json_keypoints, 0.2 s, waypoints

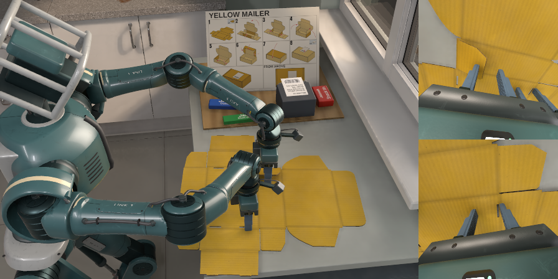R 509 -65 15, 1 -1 -100, -1 -100 1, 50. L 589 70 45, -1 -5 -100, -12 -99 5, 40. Base. Camera 385 -947 1056, 3 77 -64, 100 -8 -5
{"right": {"points": [508.4, -64.3, 134.9, 509.5, -30.1, 14.7, 509.0, -99.7, 15.1]}, "left": {"points": [590.5, 76.8, 164.7, 585.7, 40.6, 46.6, 593.0, 100.2, 43.3]}, "base": [0.0, 0.0, 0.000]}

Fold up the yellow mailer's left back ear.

{"right": {"points": [508.6, -63.5, 121.2, 509.3, -29.8, 0.8, 508.9, -100.1, 1.6]}, "left": {"points": [591.9, 75.2, 152.2, 586.7, 38.9, 34.1, 594.1, 98.5, 30.8]}, "base": [0.0, -0.2, -0.001]}
